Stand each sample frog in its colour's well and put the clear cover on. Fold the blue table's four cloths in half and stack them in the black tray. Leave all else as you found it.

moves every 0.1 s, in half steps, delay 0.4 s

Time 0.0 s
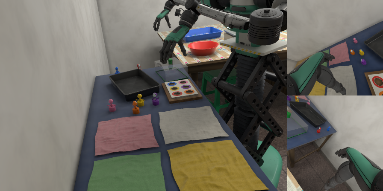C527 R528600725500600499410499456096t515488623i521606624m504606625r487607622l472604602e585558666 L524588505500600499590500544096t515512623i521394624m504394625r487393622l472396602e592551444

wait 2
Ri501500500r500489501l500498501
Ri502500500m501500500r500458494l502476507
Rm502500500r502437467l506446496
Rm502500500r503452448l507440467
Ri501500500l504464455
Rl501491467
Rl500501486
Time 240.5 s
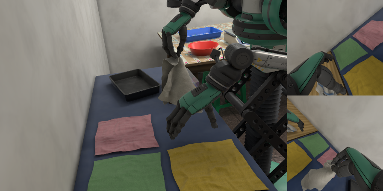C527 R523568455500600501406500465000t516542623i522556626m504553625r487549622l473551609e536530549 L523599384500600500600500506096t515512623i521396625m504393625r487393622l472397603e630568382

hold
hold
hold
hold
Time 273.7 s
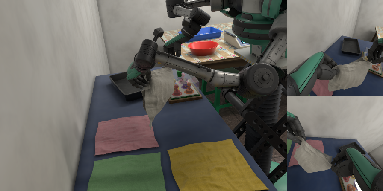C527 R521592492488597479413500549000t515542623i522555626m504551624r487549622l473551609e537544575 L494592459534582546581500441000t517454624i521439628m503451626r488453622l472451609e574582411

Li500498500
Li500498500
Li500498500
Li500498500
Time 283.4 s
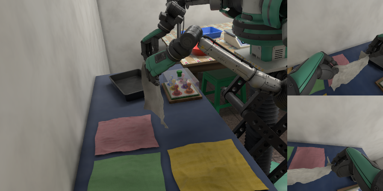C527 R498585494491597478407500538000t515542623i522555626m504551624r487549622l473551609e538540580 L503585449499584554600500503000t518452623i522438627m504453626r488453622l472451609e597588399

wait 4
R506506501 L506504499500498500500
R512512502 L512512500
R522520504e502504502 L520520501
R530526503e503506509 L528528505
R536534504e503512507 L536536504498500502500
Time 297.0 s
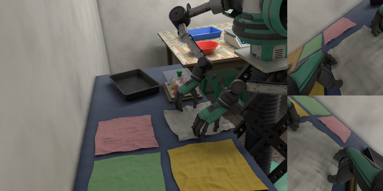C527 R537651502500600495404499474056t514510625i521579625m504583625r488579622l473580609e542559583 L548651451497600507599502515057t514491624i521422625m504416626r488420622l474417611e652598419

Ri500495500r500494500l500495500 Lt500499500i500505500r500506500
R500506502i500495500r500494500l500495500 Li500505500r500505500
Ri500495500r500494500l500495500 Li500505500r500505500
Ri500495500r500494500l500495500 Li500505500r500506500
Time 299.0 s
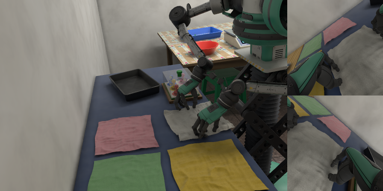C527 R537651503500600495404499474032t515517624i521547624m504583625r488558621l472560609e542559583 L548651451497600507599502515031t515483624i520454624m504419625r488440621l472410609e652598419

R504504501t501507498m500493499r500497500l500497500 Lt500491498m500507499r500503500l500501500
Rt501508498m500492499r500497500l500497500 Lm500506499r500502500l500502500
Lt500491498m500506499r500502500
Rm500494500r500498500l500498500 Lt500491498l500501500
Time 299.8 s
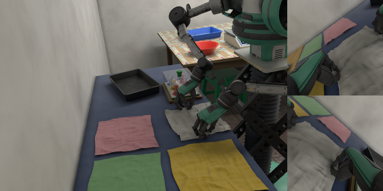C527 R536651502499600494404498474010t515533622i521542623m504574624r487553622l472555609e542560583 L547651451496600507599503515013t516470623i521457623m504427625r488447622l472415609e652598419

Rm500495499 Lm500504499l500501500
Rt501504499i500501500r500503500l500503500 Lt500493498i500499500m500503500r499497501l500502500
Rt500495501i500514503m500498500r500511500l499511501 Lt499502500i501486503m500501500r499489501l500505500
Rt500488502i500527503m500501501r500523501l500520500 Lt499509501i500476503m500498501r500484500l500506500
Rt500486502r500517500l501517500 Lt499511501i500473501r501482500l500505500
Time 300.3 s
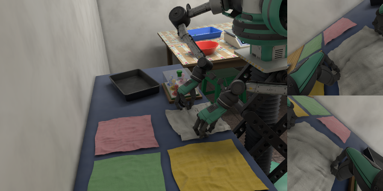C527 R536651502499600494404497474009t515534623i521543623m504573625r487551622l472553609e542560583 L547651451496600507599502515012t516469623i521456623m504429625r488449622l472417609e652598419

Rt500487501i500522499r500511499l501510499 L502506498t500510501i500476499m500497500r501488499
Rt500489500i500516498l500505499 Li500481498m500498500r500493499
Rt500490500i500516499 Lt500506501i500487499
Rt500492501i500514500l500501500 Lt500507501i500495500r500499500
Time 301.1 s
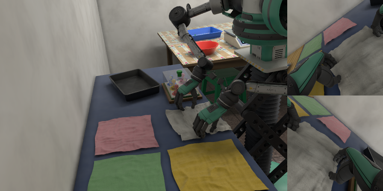C527 R537651502499600494404498474039t515519624i521573623m504574625r487574622l472576609e542560583 L547651451497600507599502516038t515477624i521421624m504427625r487426621l472424609e652598419

R500506502t501516497i500493500m500495499r500498500l500498500 Lt501488497r500501500l500501500
Rt500507498i500496500m500495499r500497500l500497500 Lt500496499r500503500l500503500
Rt499488502i500504501m500500501r500502500l500503500 Lt499503501i500499500m500504500
Rt499485503i500507502m500502501r500505500l500505500 Lt499505502r500503500l500503500
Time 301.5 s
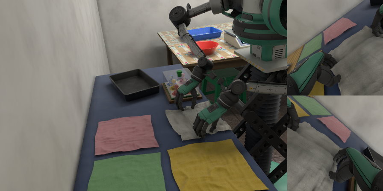C527 R537651502499600494404498474034t515524624i521573624m504573625r487571622l472573609e542560583 L548651451497600507599502515032t515473624i521424625m504427625r488429621l473427609e652598419

Ri500508501 L504506501t499505502m500503501
R500506502i500507501m500502501 Lt500504501i500499500
Rt500495501
Rt500494501i500506501 Lt500503501i500499500
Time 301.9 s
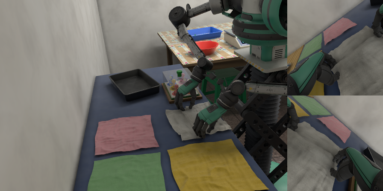C527 R537651502499600494404498474028t515528623i521569625m504572625r487570622l472573609e542560583 L547651451496600507599503515023t516467622i521428625m504428625r488431621l473429609e652598419

R500506502i500507501
Rt500493501 Lt500503501
Ri500508500 L504506501
Rt499492500
Ll500501500
hold
Rt499494500i500507501
hold
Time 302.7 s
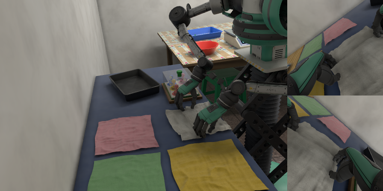C527 R537651502500600494404498474035t515523624i521572625m504573625r487574622l472576609e542560583 L547651451496600507599503515028t515470624i521426625m504428626r488433621l473431609e652598419

Ri500507501 Lt500497499i500502500m500504499
Rt500498501 Lt501486496i500508499m500507498
R500504502500502500500 Lt502475491i500514497m500510497r500501500
Rt500499501 Lt503474489i500515496m500512497
Rt500499501m500499500 Li499511497m500510498r500503500l500502500
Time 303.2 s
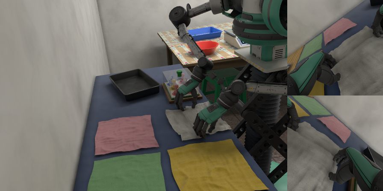C527 R537651502499600494404498474041t515518624i521573625m504574625r487574622l472576609e542560583 L547651451496600507599503515028t515471624i521426625m504428626r488433621l472431609e652598419

R498506502500500500500t501500500 L500504498i499509498m500508499r500503500l500503500
Rt501500500 L502506498t502489495r500504500l500504500
R498504502i500506501 Lt502488494i500510497m500509498l500503500
Rt501501500 Lt502486494i500511497r500503500l500503500
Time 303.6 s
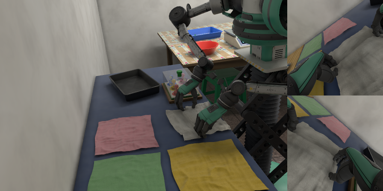C527 R537651502499600494403498474041t514518625i521574625m504574626r487574622l472576609e542560583 L548652451496600507599502515000t517451617i521437623m504435623r488433621l472431609e652598419

Lt502486493m501510497
Rt501501500m500498500 Li500512496r500502500l500502500
R498506502i500505501 Lt502485492m500511497r500502500l500502500
Rt501502500 L502506500
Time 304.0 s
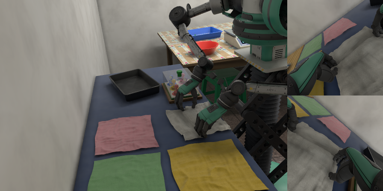C527 R537651502499600494403498474041t515518625i521574626m504574626r487574622l472576609e543560583 L547651451496600507599503515000t517450618i521438624m504437624r488438621l472436609e652598419

R498504502m500497499 Lt502486493
Ri500505500 Li499512496r500501500l500501500
Rt501502500 Lt501488494m501510497
Rt501502500 Li499511496m501509497
Lt501490495i499511497
Rt501503499i500504500 Lt501490496i500510497
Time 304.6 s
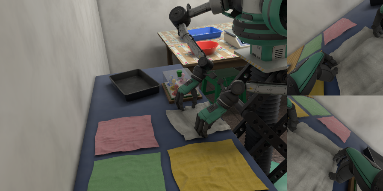C527 R537651503499600494403498474040t515519625i521574626m504574625r487574622l472576609e543560583 L547651451496600507599503515000t517450619i521438624m503438625r488441621l472439609e652598419

L500500500500500500500t501492497i500509498m500508498
L502502500t500496498i500507498m500507498r500501500
L504504499500500498500t500498499i500506498l500501500
Ri499503501 L504506499t500499500m501506498r500501500
Rt500499501 Lt499499501i500505499
Lt499500501i499504499
Li499503499
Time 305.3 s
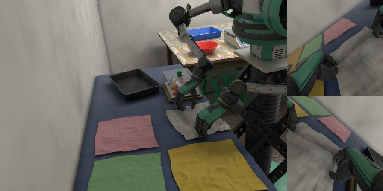C527 R537651503499600494403498474037t516522624i521574625m504573625r487574622l472576609e543560583 L547651451496600507599503515000t517451620i521438625m504438625r488442621l472440609e652598419

Rt500498500m500499500 Lm500505499r500501500l501501500
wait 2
Rt499498500 Lt500499500
Ri499504500
R498506502
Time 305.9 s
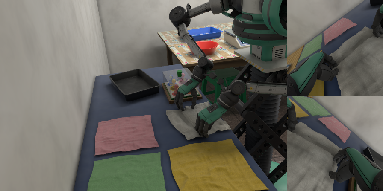C527 R537651502499600494403497474037t515521624i521573626m504573625r487574622l472576609e543560583 L547651451496600507599503515000t516453621i520439625m504440625r488443621l472441609e652598419

Rm501500500 Ll500501500
Lr500501500
R500504502
hold
Ri500503500
hold
R500506502m500501500
hold
Rm500501501
R500504502
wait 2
Rt500498501i499502501
R498506502
hold
R500506502i500502500
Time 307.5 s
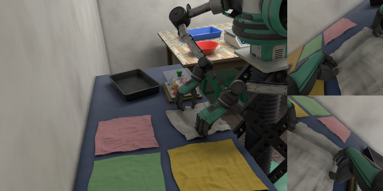C527 R537651502499600494403498474038t515521624i521574626m504573625r487574622l472576609e543560583 L547651451496600507599503515000t516454622i520439624m504440625r488445621l473443609e652598419

R499504504
Rt500498500
R500506502
Rm499500500
R500504502
hold
hold
R500506502
Rm501500500
hold
Rt500498500
R500504502
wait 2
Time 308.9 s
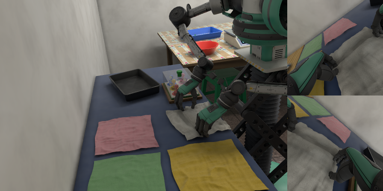C527 R537651502499600494403498474038t515520624i521573625m504573626r487574622l472576609e543560583 L547651451496600507599503515000t516454622i520439624m504440625r488445621l473443609e652598419

R500506502i499502500
Rm500500499
hold
hold
R500504502
hold
Rm500500501
R500506502i500502501
hold
hold
Rt500499500
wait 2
R499504504
hold
R500506502
hold
Ri500503500
hold
R500504502t500500501
hold
R500506502
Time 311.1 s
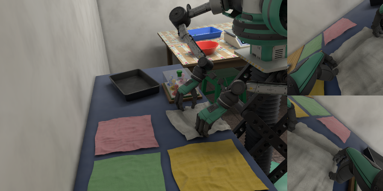C527 R537651502499600494403497474039t515520624i521573625m504573625r487574622l472576609e543560584 L547651451496600507599503515000t516454622i520439624m504440625r488445621l473443609e652598419

R500506502
hold
R500504502i500502500
hold
Rt500500499m500499499
R500506502
hold
R500504502
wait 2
R500494500t500494500i499508500m501505500r500506500l501506500
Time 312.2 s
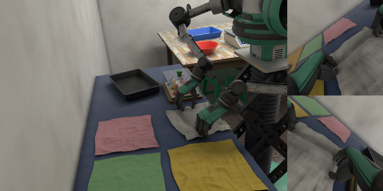C527 R537651502499600494403498474038t515520624i521573625m504573625r487574622l472576609e543560584 L547651451496600507599503515000t516454622i520439624m504440625r488445621l473443609e652598419

R500490502t500489500i499513500m501510500r500509500l501508500
Ri499513499m501511500l500507500
Rt500496500i500509499m500507500
hold
Rt500501500i499502500
R500504500i499500500m500499500
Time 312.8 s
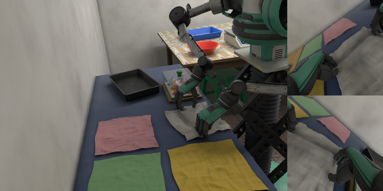C527 R537650503499600494403498474054t515513624i521582625m505581625r487581622l473582609e543560584 L547651451496600507599503515000t516454622i520439624m504440625r488445621l473443609e652598419

R500508500i499499501m500498500
Ri500498501m499497500
Ri500498501m499497500
Rt500506500i500497500m500499500r500498500l500498500
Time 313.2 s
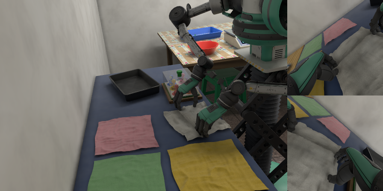C527 R537650503499600494403498474061t515511624i521587625m504587625r487583622l472584609e543560584 L547651451496600507599503515000t516454622i520439624m504440625r488445621l473443609e652598419

Rt501513499i500493500m500498500
Rt501518498i500491500m501496500r500497500l500498500
Rt501512499m500495500r500496500l500497500
R500502500t499488501i500503500m500499500r500502500l500503500
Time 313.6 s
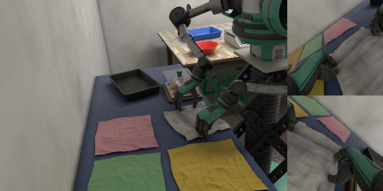C527 R537651503499600494403498474059t515511624i521585626m504585625r487583622l472584609e543560584 L547651451496600507599503515000t516454622i520439624m504440625r488445621l473443609e652598419

Ri500507500
R500498500i500507500 L500500500500500500500
R500498500t500494500i500505499
Rt500496500i500504499
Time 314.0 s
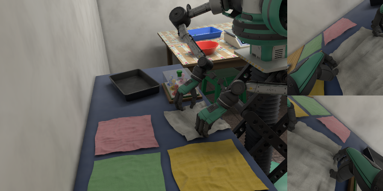C527 R537651503499600494403498474036t516527623i521576626m504581625r487579622l472581609e543560584 L547651451496600507599503515000t516454622i520439624m504440625r488445621l473443609e652598419

Rt500499500
Ri500502500
hold
Rt500505500i500495501m500495500r500495500l500496500
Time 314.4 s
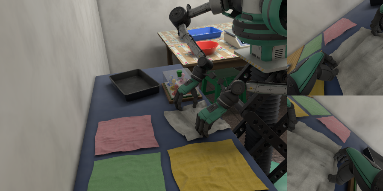C527 R537651503499600494403498474056t515512624i521583625m504583625r487582622l472585609e543560584 L547651451496600507599503515000t516454622i520439624m504441625r488445621l473443609e652598419

R500502500
R500506500t500505500i500495500m500495500r500495500l500496500
R502508500t500504500i500495500m500495500r500495500l500496500
R502508500i500495500m500495500r500495500l500496500
Rt501504500i500495500m500495500r500495500l500496500
Rt501504500i500495500m500495500r500495500l500496500
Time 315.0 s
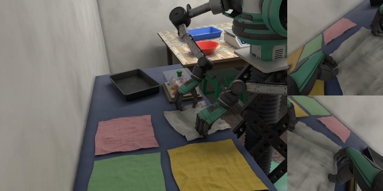C527 R537651503499600494403498474051t515514624i521580626m504580625r487579622l472582609e543560584 L547651451496600507599503515000t516454622i520439624m504441625r488445621l473443609e652598419

R500506502t501505500i500495500m500495500r500495500l500495500
Ri500495500m500495500r500495500l500495500
Rt501506500i500494500m500494500r500495500l500495500
Rt501501500i500494500m500494500r500495500l500495500
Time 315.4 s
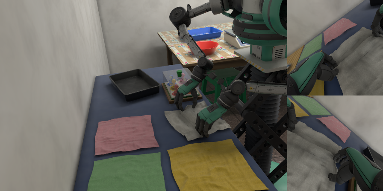C527 R537651502499600494403498474045t514515624i521575625m504575625r487573622l472577609e543561584 L547651451496600507599503515000t516454622i520439624m504441625r488445621l473443609e652598419

Ri500494500m500497500r500495500l500495500
R502506500i500493500m500499499r500495500l500494500
Ri499493499r500495500l500494500 Lm500503499
Ri499492499r500495500l501494500
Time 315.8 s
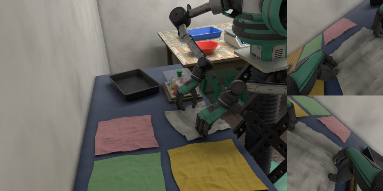C527 R537651502499600494403498474041t514515624i521570626m504572626r487566622l472571609e543560584 L547651451496600507599503515000t516454622i520439624m504442625r488445621l473443609e652598419

Ri500493499r500495500l501494500
Ri500494500r500495500l500494500
Ri500495500r500495500l500494500
Ri500495500r500494500l500494500
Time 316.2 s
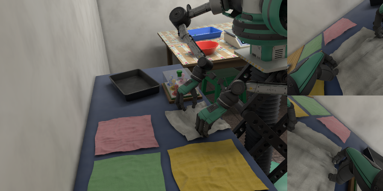C527 R537651502499600494403498474037t514515624i521563626m504571625r487560622l472563609e543561584 L547651451496600507599503515000t516454622i520439624m504442625r488445621l473443609e652598419

Ri500494499r500494500l500494500
Ri500494499l500495500
Ri500495499
Ri500496499
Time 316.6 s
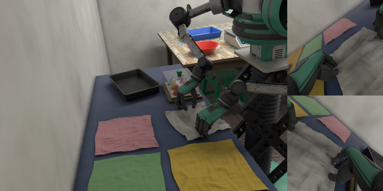C527 R537651502499600494403498474033t514516624i521556626m504571625r487553622l472556610e543561584 L547651451496600507599503515000t516454622i520439624m504442625r488445621l473443609e652598419

Rt501516498i499496498m501497499r500508500l500508500
R500506500t502529494i499491496m501493498r500507500
Rt504540487i498486493m501490497l500506500
Rt503530489i498487494m500491498r500499500l500500499
